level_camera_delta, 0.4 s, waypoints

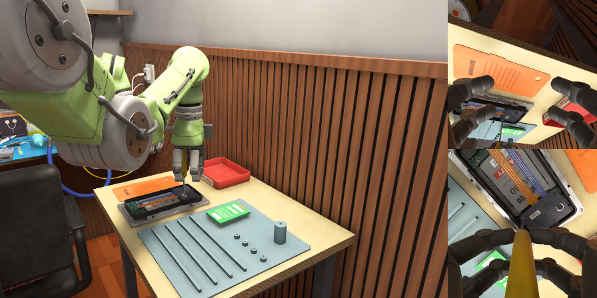R -79 324 700, -1 100 -1, 9 1 100, 11, tips 19 -13 130, 18 14 130, -18 5 129, -18 -5 130. L -225 322 863, 34 91 -25, 60 0 80, 60, tips 18 38 139, 18 -38 139, -18 -38 138, -18 38 138. Base. Camera 1218, 0 34 94, 100 0 0

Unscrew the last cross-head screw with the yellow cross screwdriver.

R500494501500500500489t500508495i500487493m500489494r500511493 L500500500500500500499t500500500i500500500m500500500r500500500 B500500500
